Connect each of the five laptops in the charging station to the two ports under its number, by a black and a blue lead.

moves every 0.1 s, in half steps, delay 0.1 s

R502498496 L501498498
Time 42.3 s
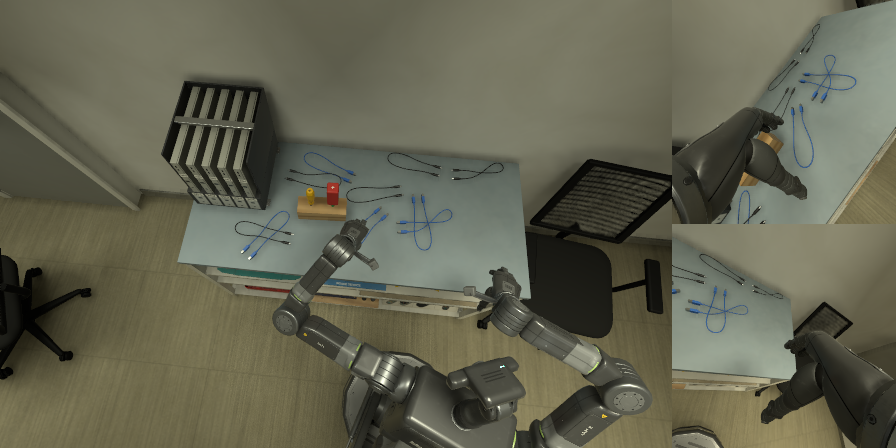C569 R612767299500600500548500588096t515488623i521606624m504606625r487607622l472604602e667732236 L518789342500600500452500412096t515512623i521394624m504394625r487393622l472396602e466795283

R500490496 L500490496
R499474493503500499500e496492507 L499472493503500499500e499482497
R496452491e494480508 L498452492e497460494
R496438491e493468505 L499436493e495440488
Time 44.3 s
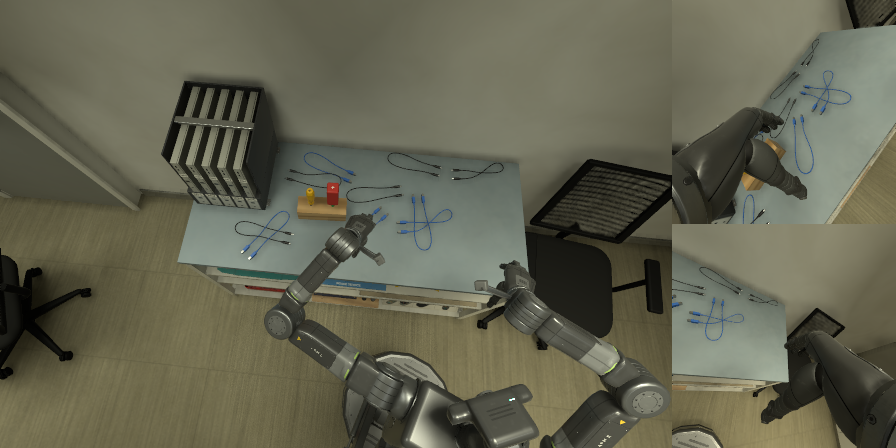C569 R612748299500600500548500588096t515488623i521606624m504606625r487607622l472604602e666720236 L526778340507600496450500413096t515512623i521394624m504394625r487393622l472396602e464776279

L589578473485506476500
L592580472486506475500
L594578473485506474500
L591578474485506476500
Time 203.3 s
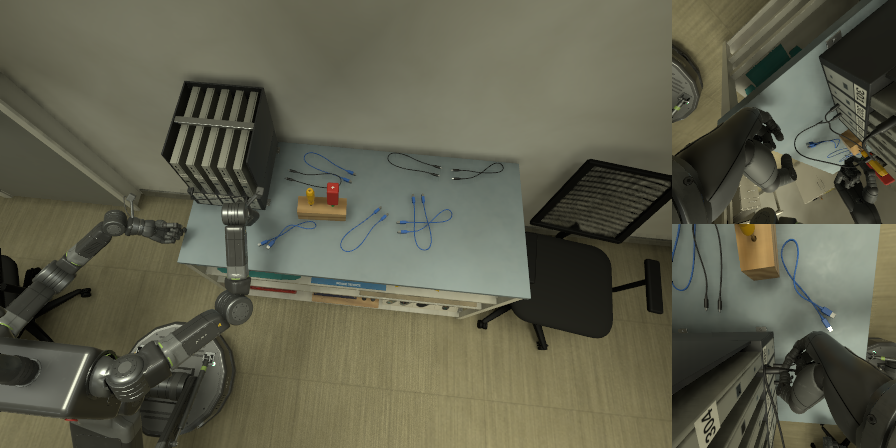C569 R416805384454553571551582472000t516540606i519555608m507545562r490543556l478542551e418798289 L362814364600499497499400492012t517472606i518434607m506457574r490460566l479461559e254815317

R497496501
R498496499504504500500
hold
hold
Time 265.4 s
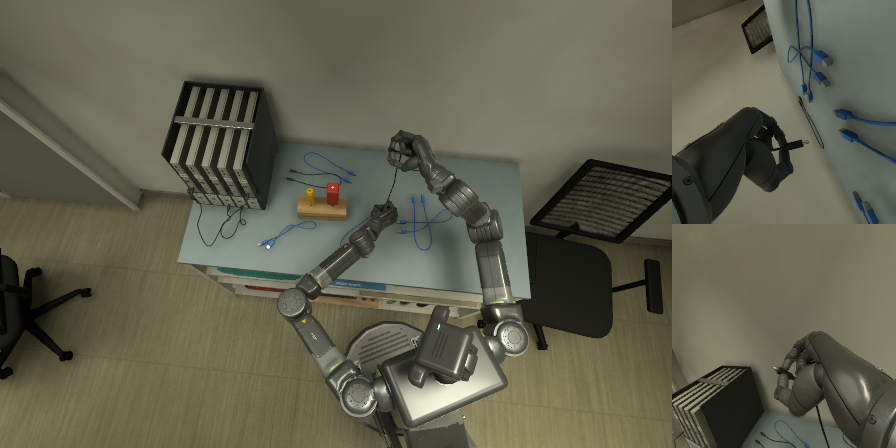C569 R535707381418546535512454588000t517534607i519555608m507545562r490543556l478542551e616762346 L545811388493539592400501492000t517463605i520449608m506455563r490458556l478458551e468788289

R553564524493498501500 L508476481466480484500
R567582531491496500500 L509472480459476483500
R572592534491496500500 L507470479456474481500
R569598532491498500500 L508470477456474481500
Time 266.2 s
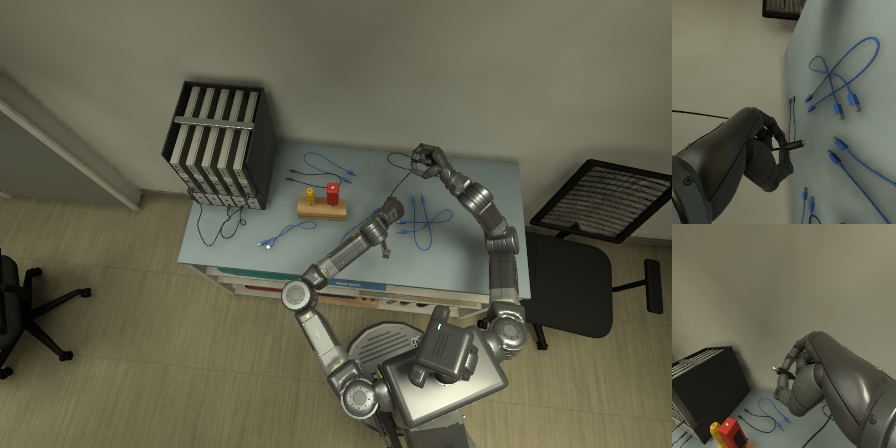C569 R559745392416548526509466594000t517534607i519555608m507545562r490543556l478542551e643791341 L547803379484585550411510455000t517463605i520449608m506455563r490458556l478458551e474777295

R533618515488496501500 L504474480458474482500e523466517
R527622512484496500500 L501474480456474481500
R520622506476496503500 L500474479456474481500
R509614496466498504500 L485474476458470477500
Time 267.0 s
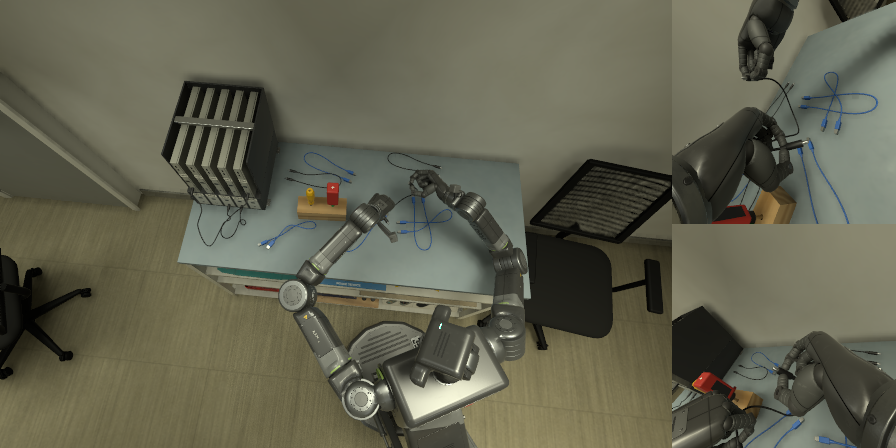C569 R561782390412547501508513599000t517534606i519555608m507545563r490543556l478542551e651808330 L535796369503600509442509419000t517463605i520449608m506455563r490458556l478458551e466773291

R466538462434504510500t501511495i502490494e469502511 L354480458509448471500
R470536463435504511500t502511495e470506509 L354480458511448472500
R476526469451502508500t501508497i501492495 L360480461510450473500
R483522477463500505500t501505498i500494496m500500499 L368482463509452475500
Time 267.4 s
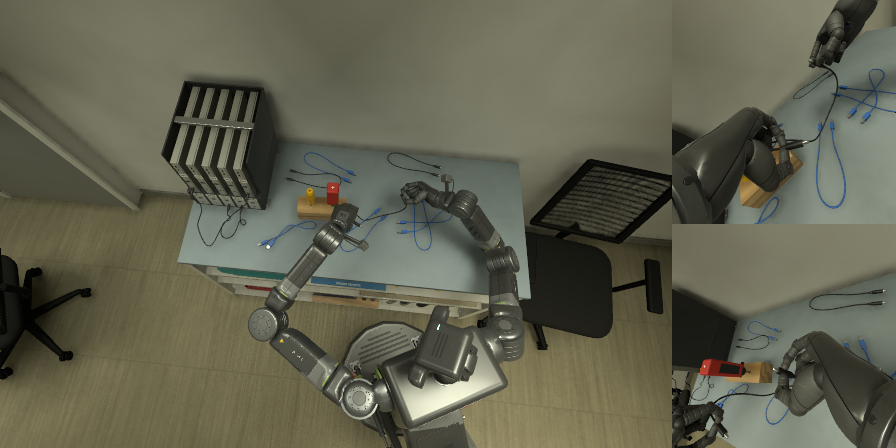C569 R555790382409537485508554584000t517535606i519555608m507545563r490543556l478542551e645809331 L504792361519596521480525405000t517463605i520449608m506455563r490458556l478458551e448777270

R490510488480500503500 L395486471507462479500
L432490479505474487500
L467494489
L489496494501496498500
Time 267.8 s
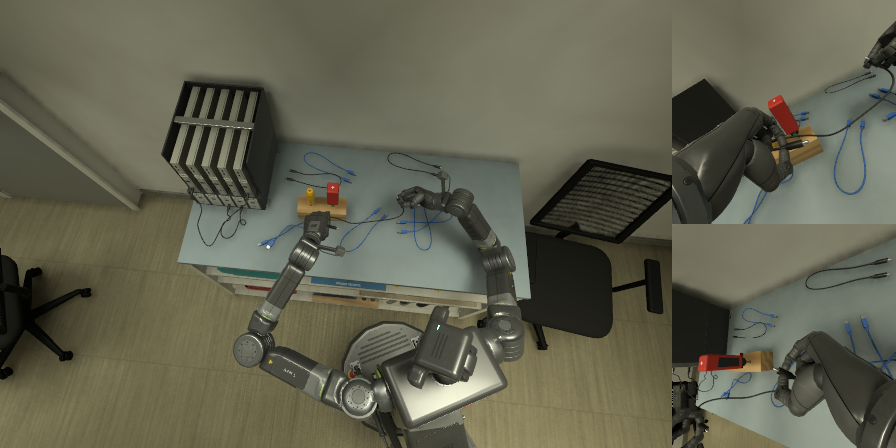C569 R554791381408536482508559580000t517535606i519555608m507545562r490543556l478542551e644810332 L492790358523593527497529404000t517463605i520449608m506455563r490458556l478458551e441779258

hold
hold
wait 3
L502496501
hold
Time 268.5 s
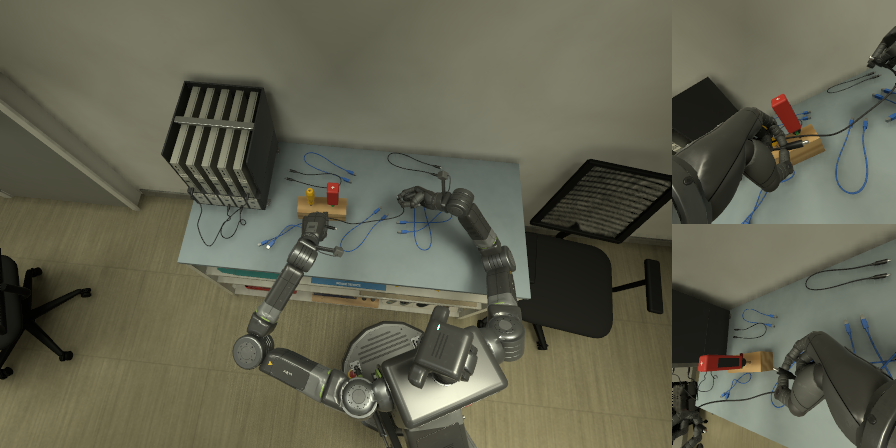C569 R554791381408536482508559580000t517535606i519555608m507545562r490543556l478542551e644810332 L492790358523593527497529404000t517463605i520449608m506455563r490458556l478458551e441779257

hold
hold
L502498496 B500502499
B501509494
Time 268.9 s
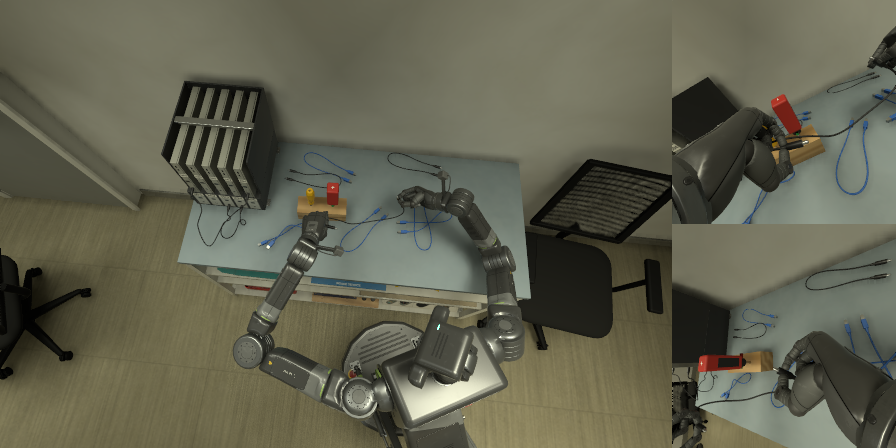C569 R554791381408536483508559580000t517535606i519555608m507545562r490543556l478542551e644810332 L492790358523593527496529404000t517463605i520449608m506455563r490458556l478458551e441779258

B502522487
B503536478
B504548471
B505556466
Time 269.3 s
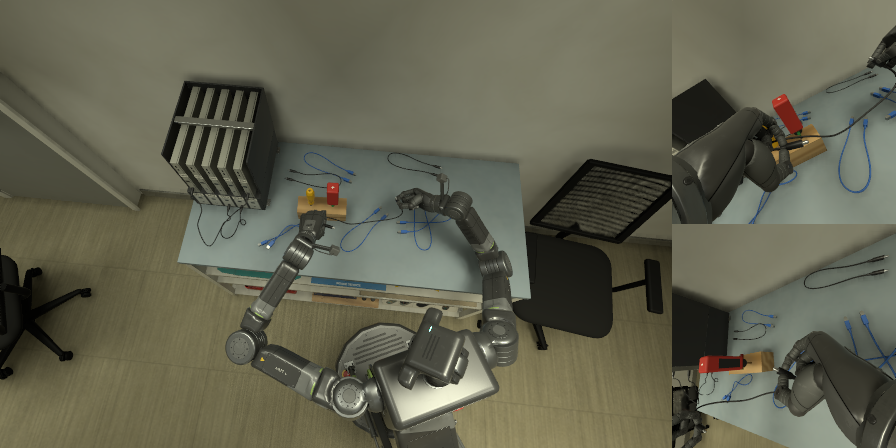C569 R549791378407536489513559580000t517535606i519555608m507545562r490543556l478542551e636810324 L485790359525593525490529405000t517463605i520449608m506455563r490458556l478458551e430779261

B506562463
R503498499 B506563462
B506560463
B505554467
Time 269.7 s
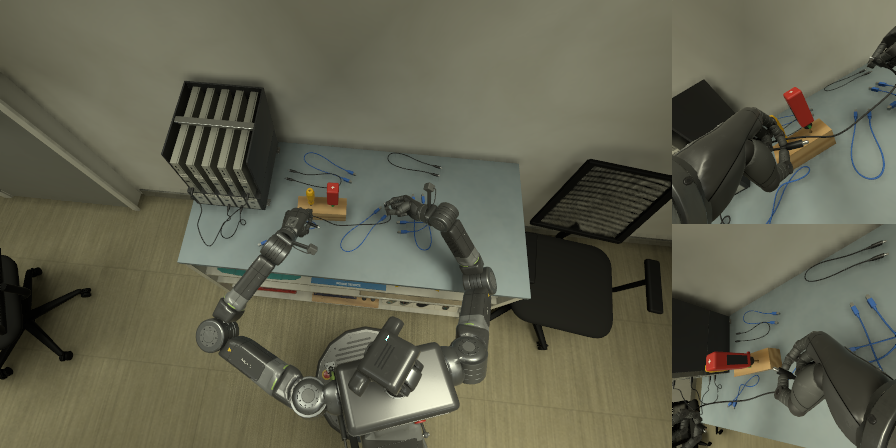C569 R540790374407536498521559578000t517535606i519555608m507545562r490543556l478542551e621810310 L475790361528593523481529406000t517463605i520449608m506455563r490458556l478458551e409779271

B504546471
B503534479
B502521487
B501510494
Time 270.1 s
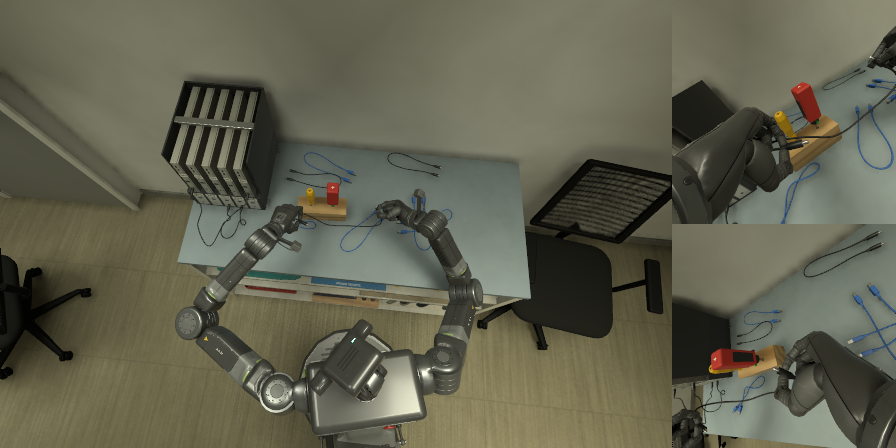C569 R534790372407536504526559576000t517535606i519555608m507545562r490543556l478542551e611810303 L468790363529593521475529408000t517463605i520449608m506455563r490458556l478458551e397779278

B499509494
B497520488
B494535479
Rt502506498i501494497 B493547472
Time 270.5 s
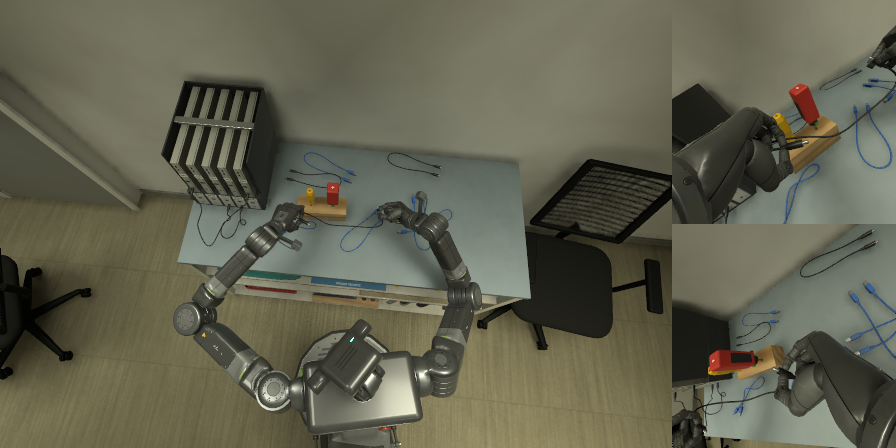C569 R534791369407535507528559575000t517535606i519555608m507545562r490543556l478542551e606810298 L468790363529594520471528408000t517463605i520449608m506455563r490458556l478458551e391779279

B492556467
B492561464
B492562463
B492561464
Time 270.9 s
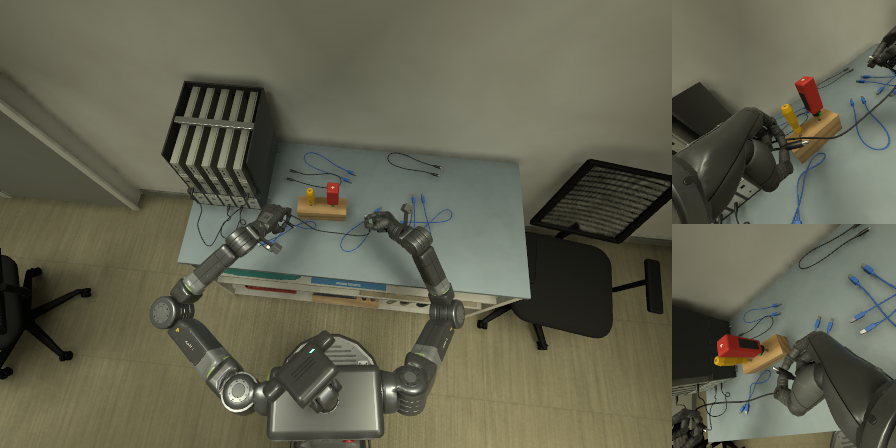C569 R523790361408536517536559572000t518535607i519555608m507545562r490543556l478542551e589810283 L457790361532593517463529412000t517463605i520449608m506455563r490458556l478458551e374779286

B493555467
B494547472
B495538477
B496525485
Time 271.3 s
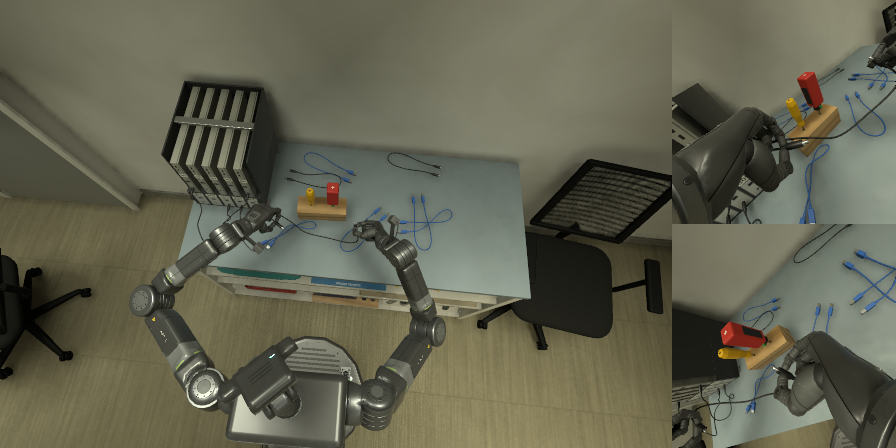C569 R513790355410536525543559569000t518535607i519555608m507545562r490543556l478542551e574810272 L447790361533593514455529416000t517463605i520449608m506455563r490458556l478458551e360779293

hold
hold
hold
hold
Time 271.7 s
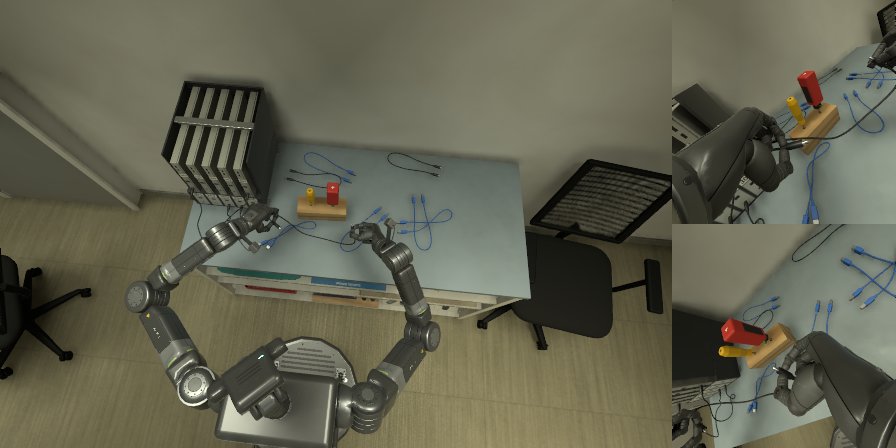C569 R515791355410535525543559568000t518535607i519555608m507545562r490543556l478542551e572810270 L449790361533594514454528416000t517463605i520449608m506455563r490458556l478458551e358779295

hold
hold
hold
hold
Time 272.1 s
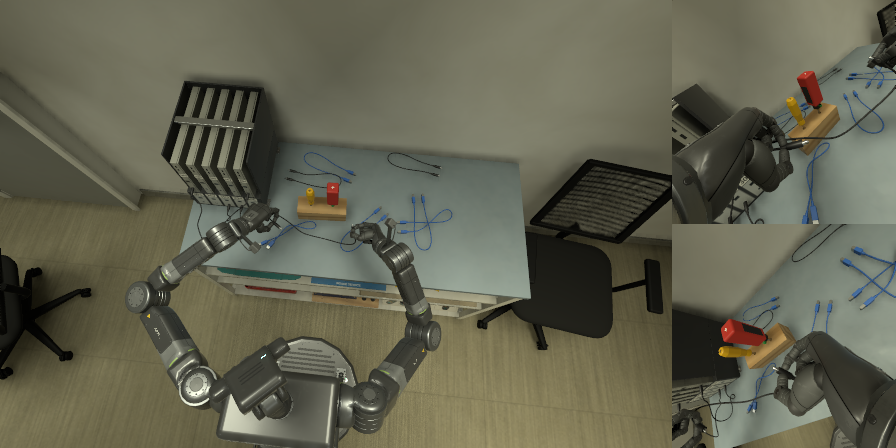C569 R513790354410536525543559569000t518535607i519555608m507545562r490543556l478542551e572810270 L448790361533593514454529416000t517463605i520449608m506455563r490458556l478458551e358779294

L503498499
hold
hold
hold
R476500498494500503500 L484504500499486497500
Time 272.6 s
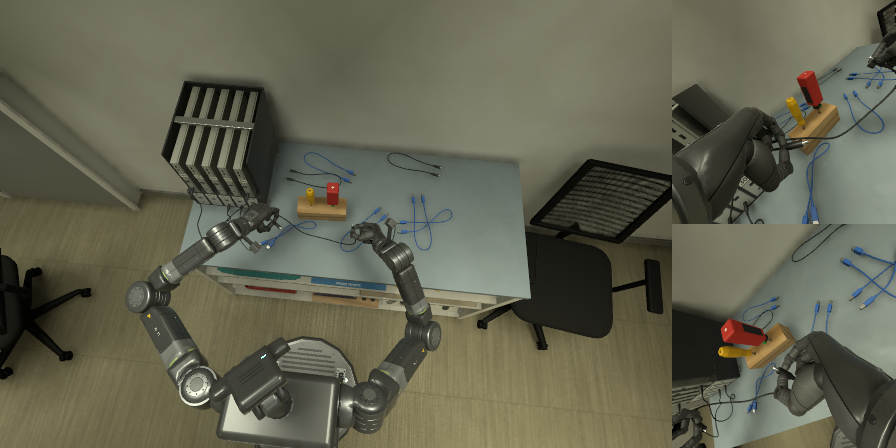C569 R513790354410536525543559569000t518535607i519555608m507545562r490543556l478542551e572810270 L448790361533593514454529416000t517463605i520449608m506455563r490458556l478458551e358779294

R448506499488500510500 L464510503498472492500
R408510498477502517500 L439520508495452488500
R383514499470502522500 L422524510492440485500
R364516500466502525500 L416526512492434485500
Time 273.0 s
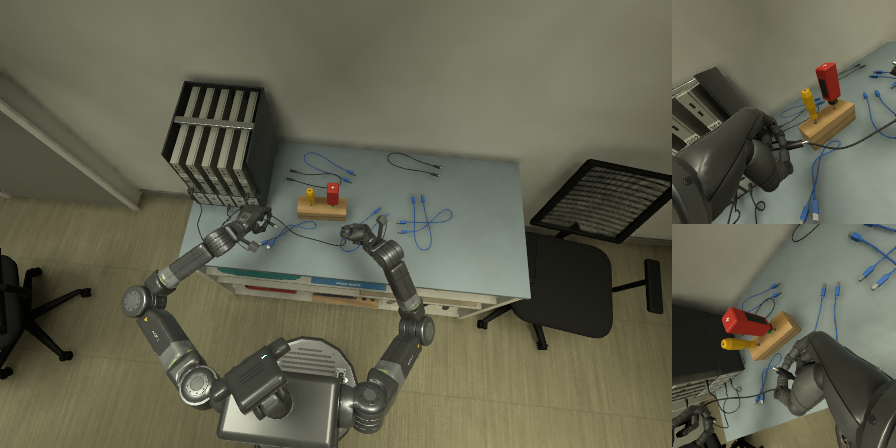C569 R495793355406528521535574558000t518535607i519555608m507545562r490543556l478542551e564811276 L436794364535591521486527405000t517463605i520449608m506455563r490458556l478458551e353781290

R361520501465502527500 L414528513493432483500
R360520500465504527500 L418528513493432483500
R360518498464504526500e409508535 L416528512492430482500
R358518499463502528500e431488536 L418528513491430484500
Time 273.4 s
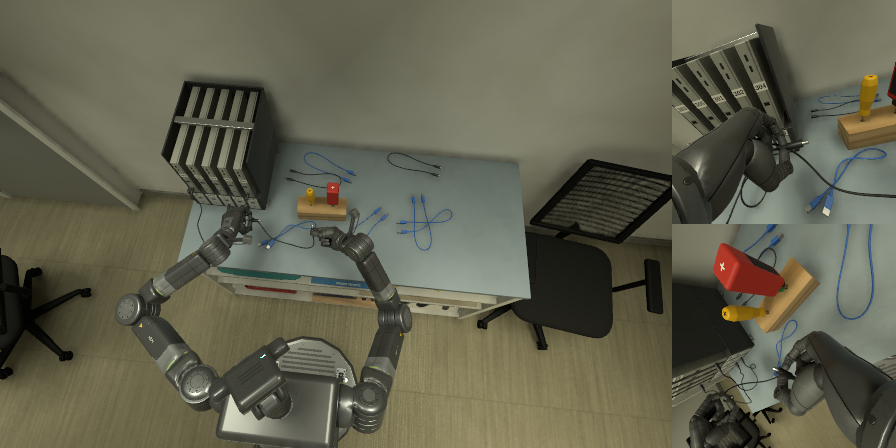C569 R471796355403518518524589540000t518535607i519555608m507545562r490543556l478542551e546814284 L422799367534589531527523406000t517463605i520449608m506455563r490458556l478458551e349784285

R362518499465502527500t501507497i501493496m500500501e445478532 L417528515491430484500e497506496
R367520499465502527500t501508496e434488526 L420528514492430485500
R372518497466504525500t502509495i502491494e415500518 L418526513492430485500
R397514497473502522500t502510495i502490494 L418528513491432484500
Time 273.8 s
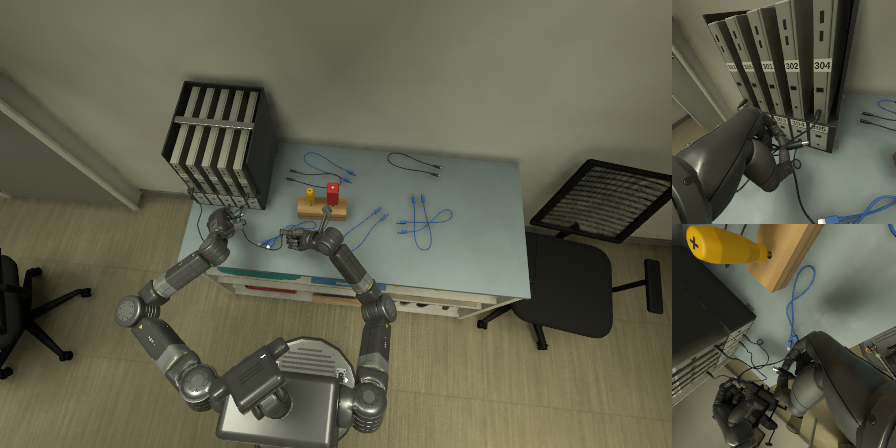C569 R442800355401504517506599515000t518535606i519555608m507545563r490543556l478542551e533812290 L403806370526587541572511431000t517463605i520449608m506455563r490458556l478458551e349786284

R427508497481502515500t502511494i503489493 L420526514492432482500
R462504498t502512494i503488492 L420526514493430483500
L422528515492430485500
Rt501512494 L423536518492432485500e524510519
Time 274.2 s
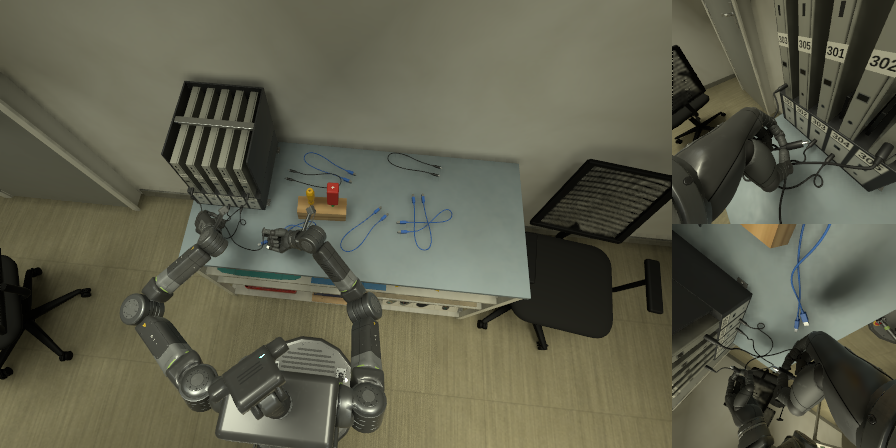C569 R435801355402500517502600509000t518535606i519555608m507545563r490543556l478542551e525812290 L389811373518587546594500465000t517463605i520449608m506455563r490458556l478458551e352788286

L430546521491438486500e525512520
L448560522494452490500e525518518
Rt501510495i502490493 L467572523497470494500e524526515
Rt501506498i502493496m500500499 L487578525499486497500e522528510
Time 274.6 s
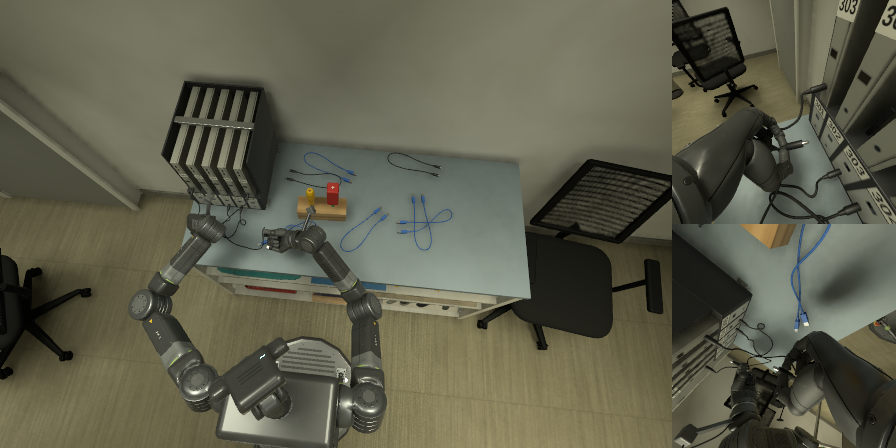C569 R435801355402500517502600509000t517535606i521555608m507545563r490543556l478542551e525812290 L377824379509588547600491498000t517463605i520449608m506455563r490458556l478458551e356792290

Rt501505498i501494496 L498578524
L506572523
R502498496499500502500 L506564523
Ri500494497 L505544525
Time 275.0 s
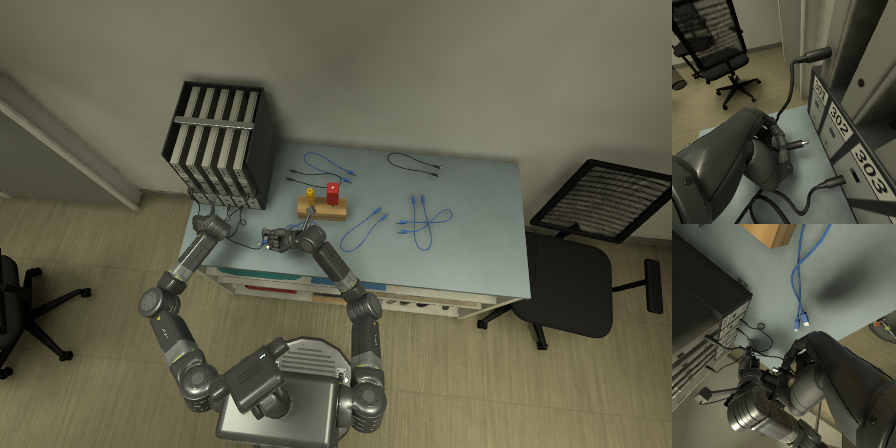C569 R435801355402500517501600509000t518535606i519555608m507545562r490543556l478542551e525812290 L378838384508588547600491499000t517463605i520449608m506455563r490458556l478458551e361797291

L504522522
R501496498 L502506513
hold
hold
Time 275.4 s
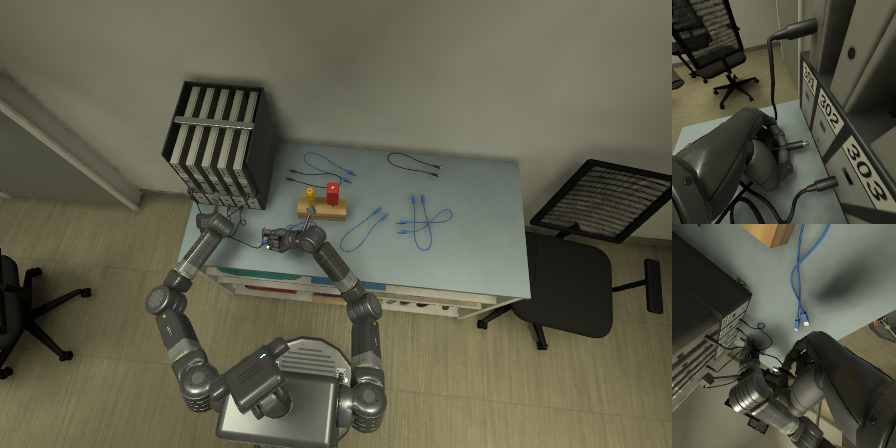C569 R435801355402499517501600509000t518535606i519555608m507545562r490543556l478542551e525812290 L378840386508588547600491499000t517463605i520449608m506455563r490458556l478458551e364798293

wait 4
R503496499
hold
hold
hold
L505494503501496498500
L506492506502492496500
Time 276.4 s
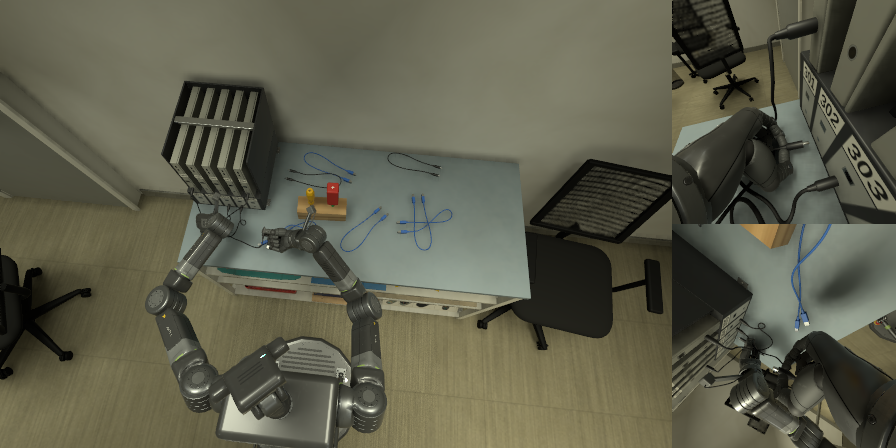C569 R435801355402499517501600509000t518535606i519555608m507545562r490543556l478542551e525812290 L378840386508588547600491500000t517463605i520449608m506455563r490458556l478458551e364798293

L508490511
L503494511503496499500
L503496511
L502496508
